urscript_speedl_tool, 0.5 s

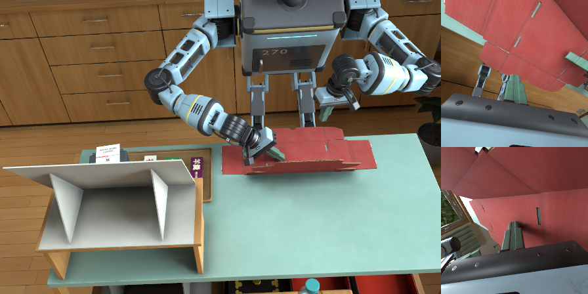R 127 1167 1075, 71 70 4, -70 71 1, 0. L 276 1093 1178, -22 97 7, -93 -18 -31, 0. Base. Camera 1184, -4 72 70, 100 6 0

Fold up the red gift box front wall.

speedl(in_tool([0.002, 0.015, 0.015, 0.00, 0.00, 0.00]), a=5) # right
rq_move(255) # right
speedl(in_tool([-0.137, 0.044, 0.159, 0.19, 0.59, 0.59]), a=5) # left
rq_move(254) # left
set_base([0.000, 0.000, 0.000])
